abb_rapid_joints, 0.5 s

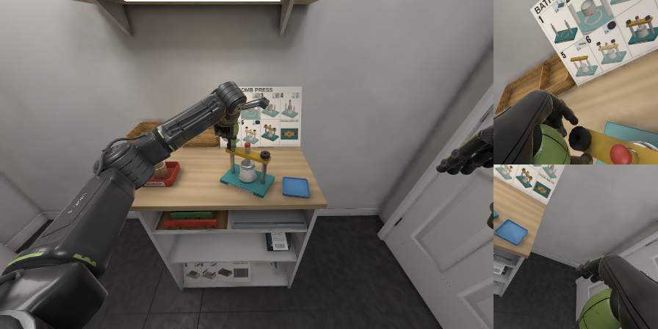R joints 119 61 -73 121 -88 101 -120, 390 -233 303, 0 0 -100, 100 0 0, 96, tips 15 -12 123, 21 106 124, 4 106 125, -13 107 122, -28 104 102. L joints 85 32 -65 75 44 -98 66, 639 257 157, 0 0 -100, -82 -57 0, 28, tips 15 -17 124, 15 -77 126, 6 -43 74, -10 -40 66, -21 -40 59. Torso joints 361. Camera 106 26 495, 76 24 -60, 30 -95 0
T_ROB_R: MoveAbsJ [118.9,60.8,-72.7,121.1,-88.2,100.6,-120.0], vmax, fine, tool0;
T_ROB_R: g_MoveTo 96.0;
T_ROB_R: Set_thumb [15.0,-12.0,123.1];
T_ROB_R: Set_index [21.1,105.6,124.2];
T_ROB_R: Set_middle [4.0,106.2,125.3];
T_ROB_R: Set_ring [-12.5,106.7,121.6];
T_ROB_R: Set_little [-28.1,104.4,102.2];
T_ROB_L: MoveAbsJ [85.4,32.0,-65.1,74.7,44.0,-97.6,66.1], vmax, fine, tool0;
T_ROB_L: g_MoveTo 28.1;
T_ROB_L: Set_thumb [14.8,-17.0,124.2];
T_ROB_L: Set_index [14.9,-76.7,125.6];
T_ROB_L: Set_middle [6.4,-43.5,74.3];
T_ROB_L: Set_ring [-9.7,-40.3,65.8];
T_ROB_L: Set_little [-21.1,-39.6,59.4];
Set_torso [361.3];

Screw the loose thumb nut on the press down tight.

T_ROB_L: MoveAbsJ [85.2,32.4,-65.0,75.2,44.3,-96.9,65.0], vmax, fine, tool0;
T_ROB_L: g_MoveTo 1.7;
T_ROB_L: Set_thumb [15.6,-27.3,123.5];
T_ROB_L: Set_index [15.7,-60.2,124.2];
T_ROB_L: Set_middle [6.5,-43.4,73.2];
T_ROB_L: Set_little [-20.8,-39.6,59.5];
